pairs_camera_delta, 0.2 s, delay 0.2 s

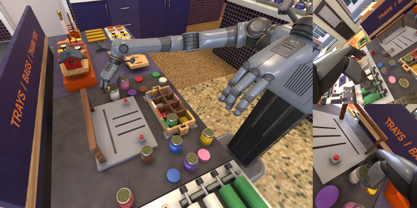R -236 -85 828, -1 68 73, -66 55 -52, 57, tips 17 10 124, 27 84 125, 6 83 125, -13 40 67. L 213 -25 362, -1 68 73, 91 -31 29, 96, tips 17 13 122, 29 -106 123, 6 -107 125, -18 -107 121. Base. Camera 620, 1 -69 -73

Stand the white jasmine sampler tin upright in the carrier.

R: position x=+0 y=+2 z=+1 rotation rx=+0.0 ry=-0.1 rz=+0.0 grip=-13 thumb thumb_x=+0 thumb_y=+6 thumb_z=+0 index index_x=+0 index_y=-8 index_z=+0 middle middle_x=+0 middle_y=-8 middle_z=+0 ring ring_x=+0 ring_y=+0 ring_z=+0 | L: position x=+0 y=+0 z=+0 | base forward=+0 left=+0 turn_left=+0.0
